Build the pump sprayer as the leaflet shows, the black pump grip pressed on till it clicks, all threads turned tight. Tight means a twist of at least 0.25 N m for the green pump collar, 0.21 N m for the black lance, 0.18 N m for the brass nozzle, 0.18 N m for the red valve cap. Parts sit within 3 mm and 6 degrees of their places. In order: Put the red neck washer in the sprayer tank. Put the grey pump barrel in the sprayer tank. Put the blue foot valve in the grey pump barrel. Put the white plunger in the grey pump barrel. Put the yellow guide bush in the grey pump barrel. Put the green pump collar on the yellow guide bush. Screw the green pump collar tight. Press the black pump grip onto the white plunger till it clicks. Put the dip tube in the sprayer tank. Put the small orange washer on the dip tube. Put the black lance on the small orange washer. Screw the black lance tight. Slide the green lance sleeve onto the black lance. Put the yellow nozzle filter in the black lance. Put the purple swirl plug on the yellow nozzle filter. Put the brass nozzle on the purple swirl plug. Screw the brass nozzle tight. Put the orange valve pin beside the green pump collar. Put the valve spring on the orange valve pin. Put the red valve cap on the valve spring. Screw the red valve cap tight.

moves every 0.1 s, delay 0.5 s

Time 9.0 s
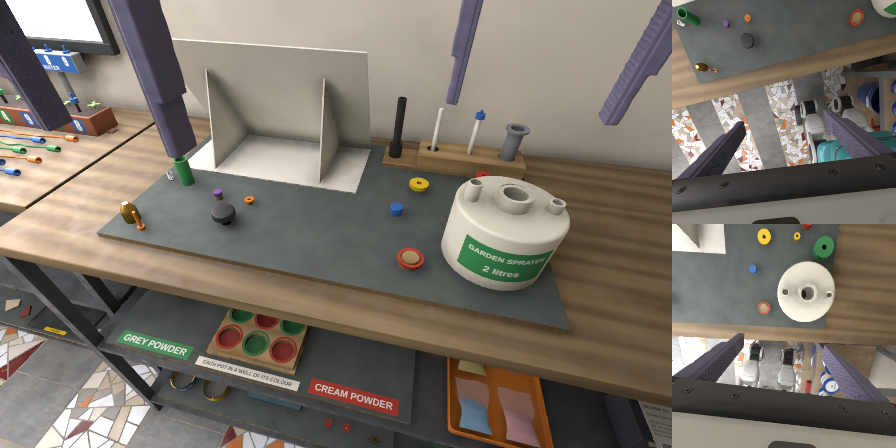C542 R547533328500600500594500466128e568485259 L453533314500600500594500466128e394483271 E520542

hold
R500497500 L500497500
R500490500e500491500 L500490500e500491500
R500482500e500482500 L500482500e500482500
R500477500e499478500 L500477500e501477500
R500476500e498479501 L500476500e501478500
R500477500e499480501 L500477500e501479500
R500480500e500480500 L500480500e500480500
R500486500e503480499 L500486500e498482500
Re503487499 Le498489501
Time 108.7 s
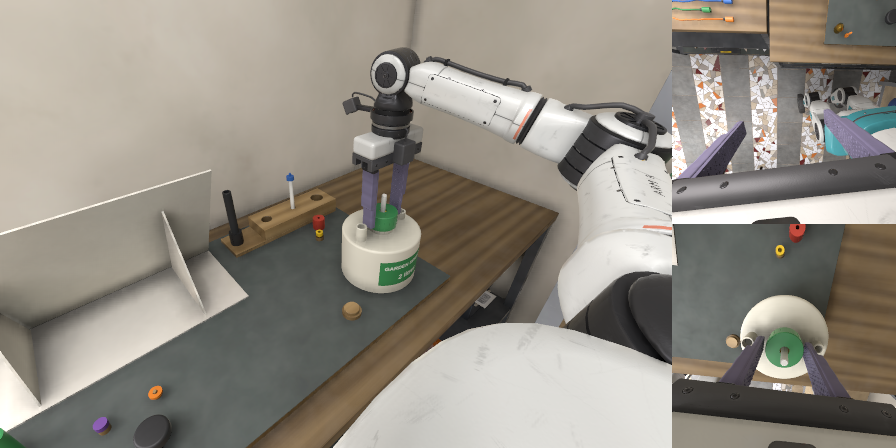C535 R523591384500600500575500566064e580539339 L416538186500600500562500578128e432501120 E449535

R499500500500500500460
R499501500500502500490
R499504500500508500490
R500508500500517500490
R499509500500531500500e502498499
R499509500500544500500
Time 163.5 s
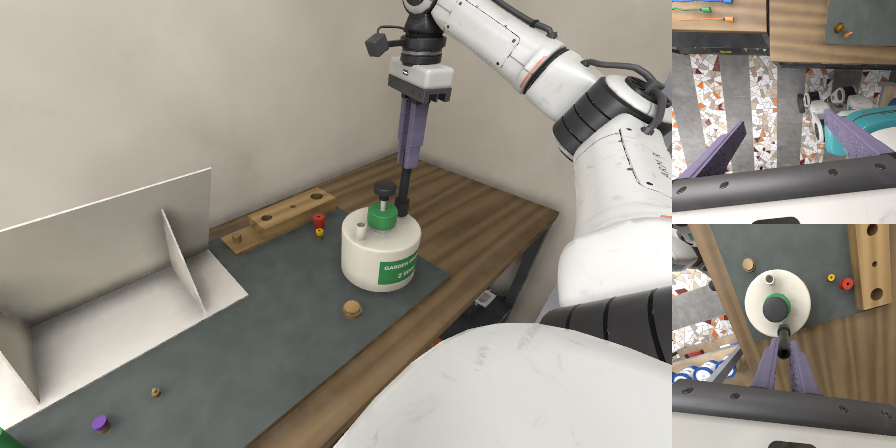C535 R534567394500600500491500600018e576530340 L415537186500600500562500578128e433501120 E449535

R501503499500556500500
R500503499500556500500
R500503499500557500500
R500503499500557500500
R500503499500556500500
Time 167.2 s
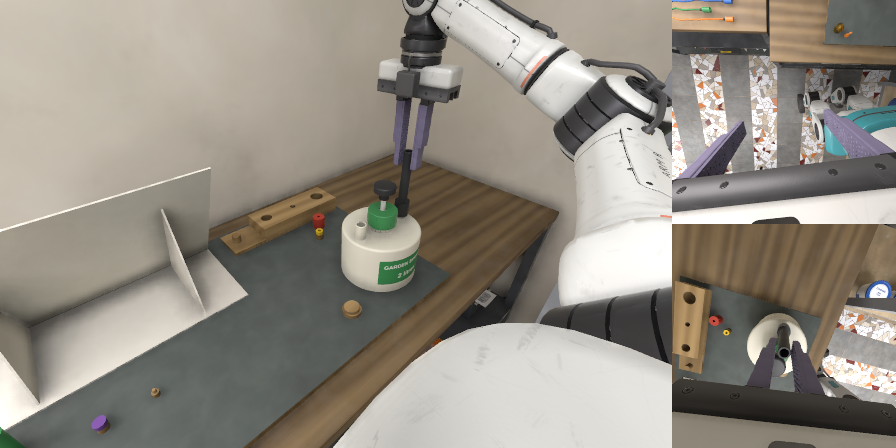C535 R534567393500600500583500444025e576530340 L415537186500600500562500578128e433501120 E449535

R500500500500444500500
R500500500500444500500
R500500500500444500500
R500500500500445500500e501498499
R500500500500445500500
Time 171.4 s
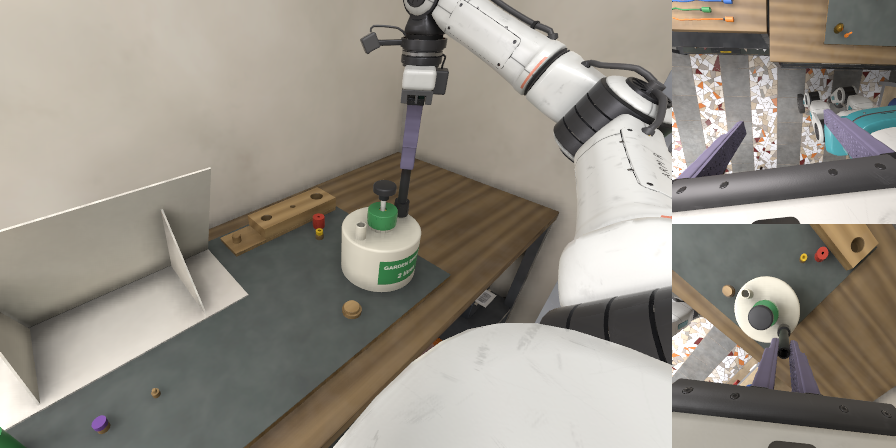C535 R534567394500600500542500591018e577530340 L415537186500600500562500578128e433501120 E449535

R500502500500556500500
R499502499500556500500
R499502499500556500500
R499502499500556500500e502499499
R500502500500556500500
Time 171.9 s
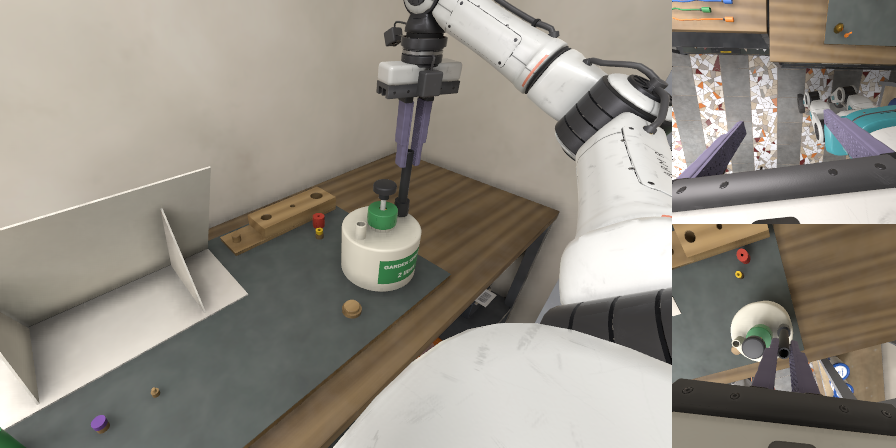C535 R534566393500600500598500520018e577529340 L416536186500600500562500578128e433500120 E449535

R499502500500556500500
R499502500500556500500
R499502500500556500500
R499502500500556500500e501499499
R499502500500556500500
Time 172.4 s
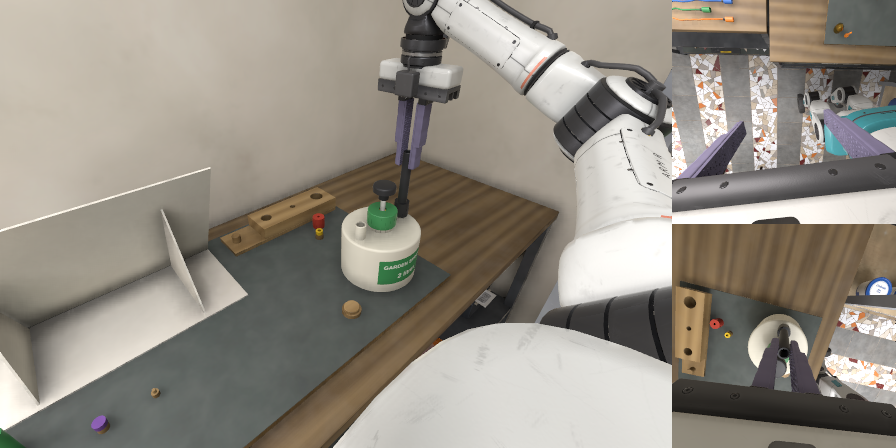C535 R534567393500600500566500425018e577530340 L415537186500600500562500578128e433501120 E449535

R499502500500544500500
R499502500500521500500
hold
R499501500500501500500
hold
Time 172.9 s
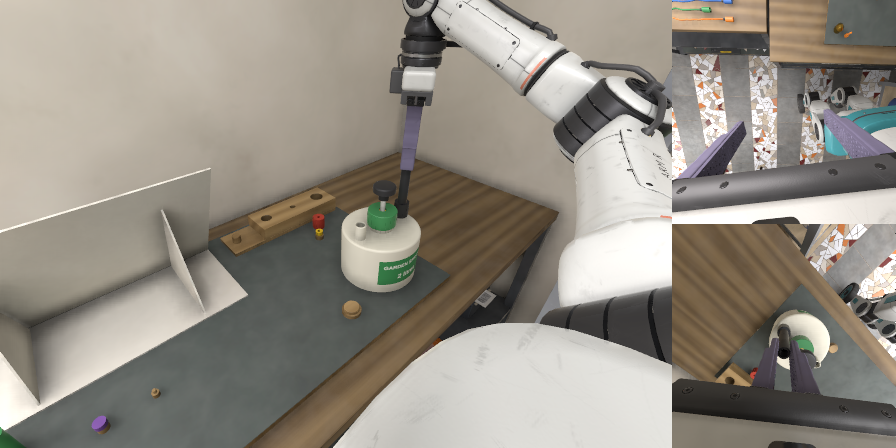C535 R534567394500600500468500405018e577530340 L415537186500600500562500578128e432501120 E449535

hold
R499501500500499500510
R499501500500499500507
hold
hold
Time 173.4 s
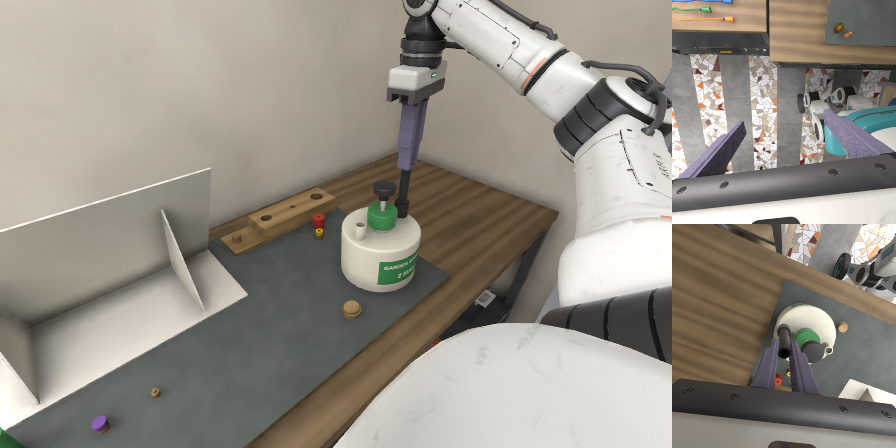C535 R534567393500600500442500419018e577530340 L415537186500600500562500578128e432501120 E449535

hold
R500501500
R501501500500488500500
R501500500500468500500
R500500500500453500500
R500500500500448500500
R500500500500448500500e501497499
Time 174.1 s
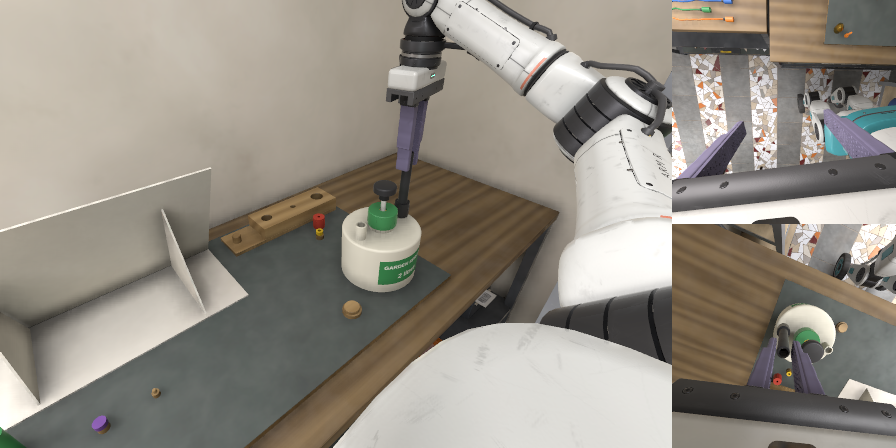C535 R534567393500600500442500418025e577530340 L416537186500600500562500578128e433501120 E449535

R500500500499448500500
R500499500500447500500
R500500500500447500500
R500500500500448500500
R500501500500448500500
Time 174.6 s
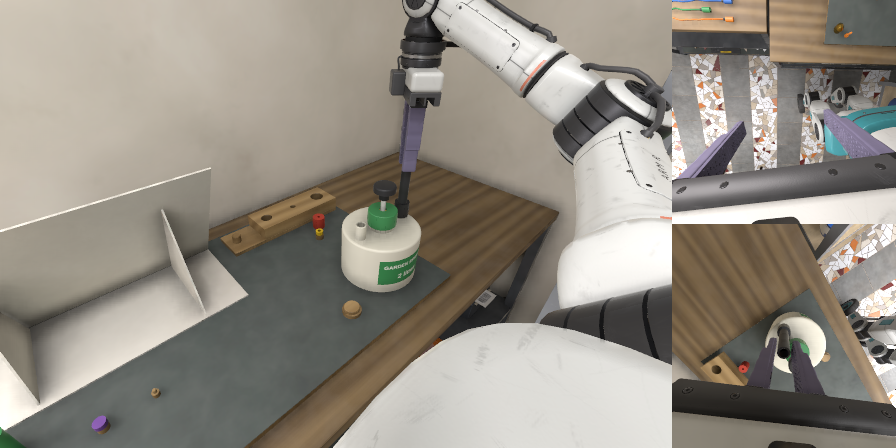C535 R534568393500600500509500400025e577531340 L416537186500600500562500578128e433501120 E449535

R500500500500448500500
R500500500500448500500e501497499
R500500500500447499500
R500500500500447500500
R500500500500455500500
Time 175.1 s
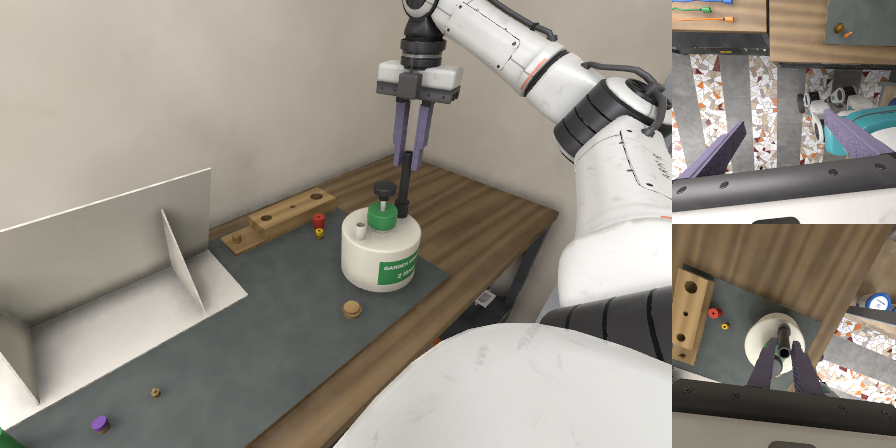C535 R534567393500600500588500453025e577530340 L416537186500600500562500578128e433501120 E449535

R501499500500468500500
R501499500500482499500
R500499500500493500500
hold
R500500500500500500500
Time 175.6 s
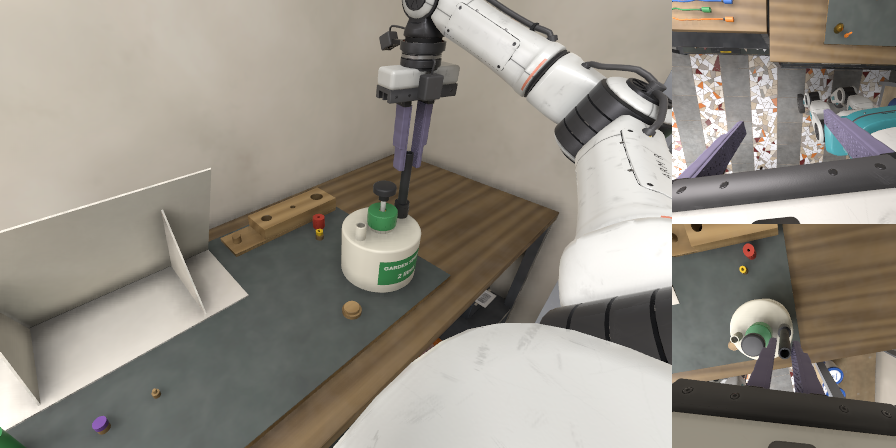C535 R534568393500600500589500546025e577530340 L416537186500600500562500578128e433501120 E449535

R500500500500500500475
hold
hold
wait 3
R500502499500505500500
R500504499500512500500
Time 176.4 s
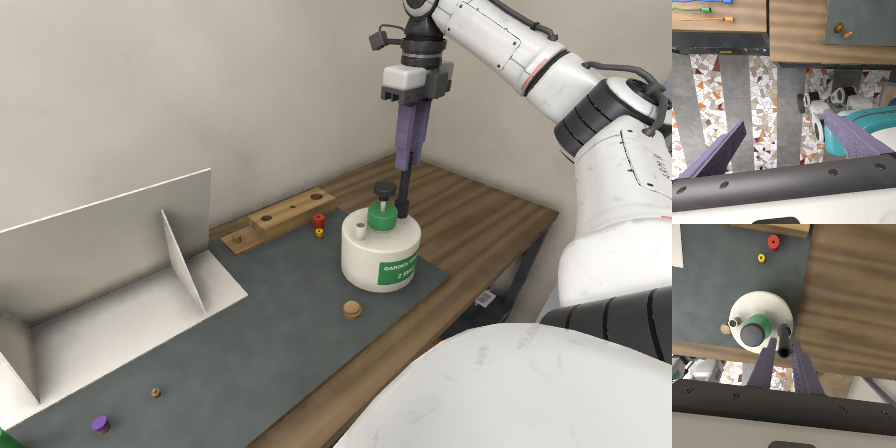C535 R534567393500600500575500566025e577530340 L416537186500600500562500578128e433501120 E449535

R499505499500525500500
R499505499500542500500
R499505499500552500500
R500505499500555500500e502500499
R500505499500555500500e502499499
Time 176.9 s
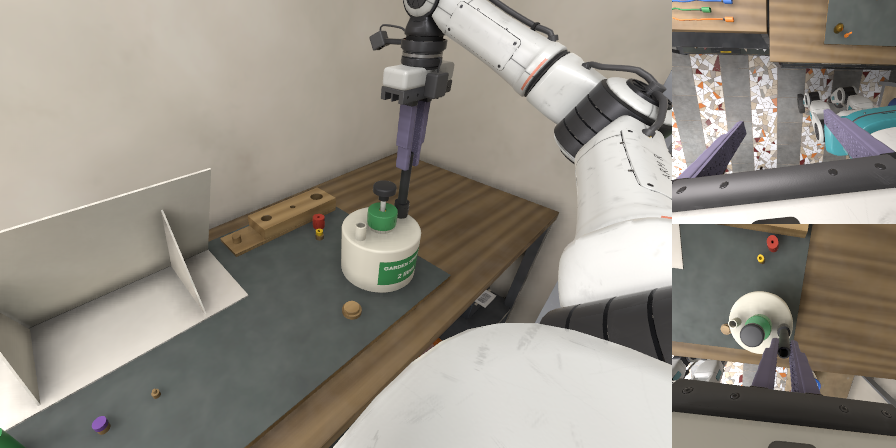C535 R534567393500600500577500564018e577531340 L416537186500600500562500578128e432501120 E449535

R500505499500555500500e501500500
R499505499500555500500
R499505499500555500500
R499505499500555500500
R500505499500556500500
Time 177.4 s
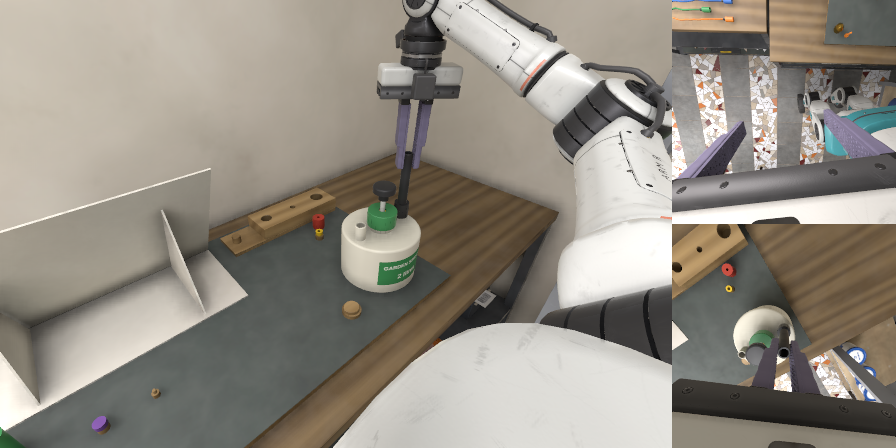C535 R534567393500600500599500483018e577530340 L416537186500600500562500578128e433501120 E449535

R500505499500543500500
R500505499499522500500
hold
hold
R500505499499507500500
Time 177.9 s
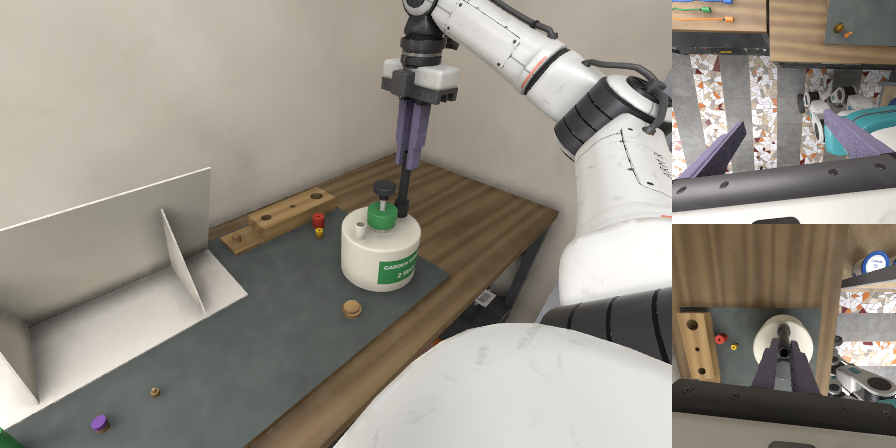C535 R534567393500600500547500412018e577530340 L416536186500600500562500578128e433501120 E449535

R500505499499512500500
R501505499499509500500
hold
hold
R501503499
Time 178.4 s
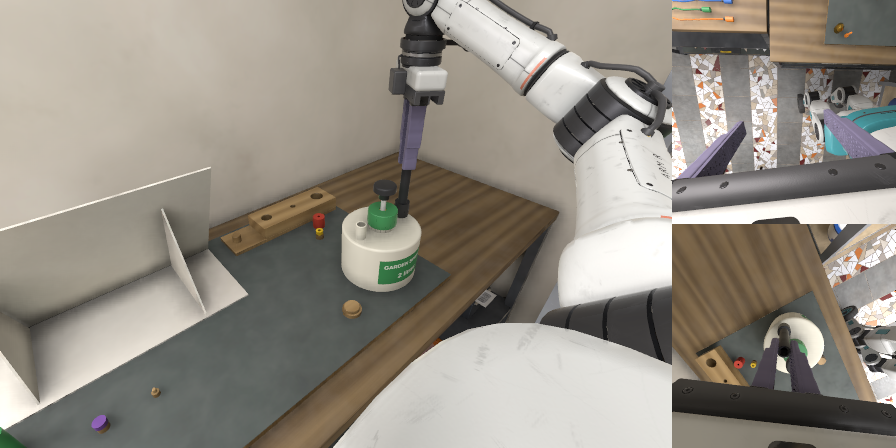C535 R534567393500600500510500400018e577530340 L416536186500600500562500578128e433501120 E449535

R501501499499502500510
R501501499499502500507
hold
hold
R500498500
R500489500e497491500
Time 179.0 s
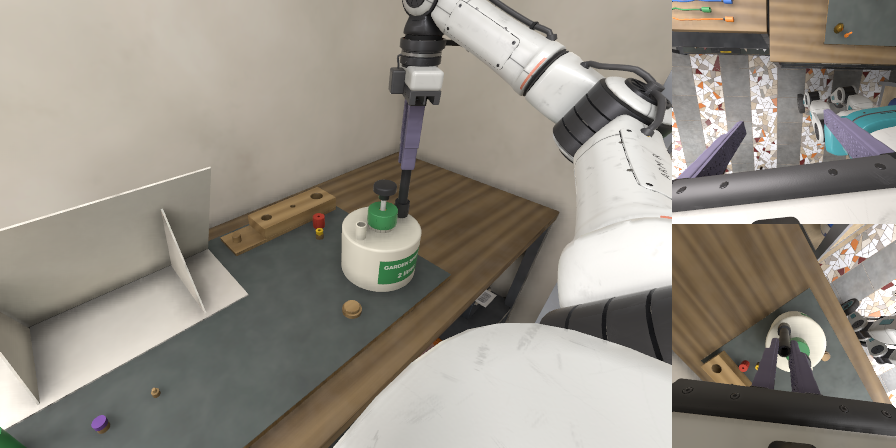C535 R534567393500600500500500400018e577530340 L416536186500600500562500578128e433501120 E449535

R499479500e496481498
R497474499501499500500e495477498
R493476497501497500500e494479498
R478488490500491500500e492485500
R460500482500485500500e489490502
